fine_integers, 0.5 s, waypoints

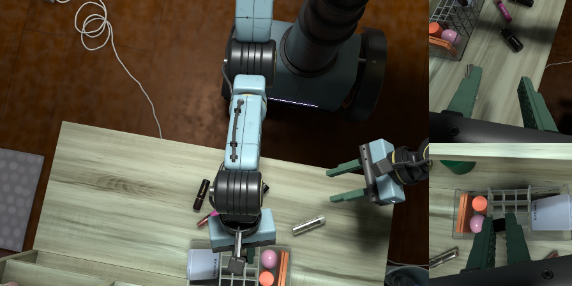R 647 -147 912, 55 18 -81, 31 -95 0, 13. L 479 11 892, 34 -65 -68, -94 -21 -27, 43. Camera 552 -218 1751, -13 -3 -99, -18 98 0
64736,-14742,91242,-28644,-4492,-9212,1270,47907,1144,89176,19631,-17715,10874,4286

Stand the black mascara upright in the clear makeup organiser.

64182,-14902,90543,-27747,-4343,-11140,956,47902,1144,89178,19631,-17715,10875,4286
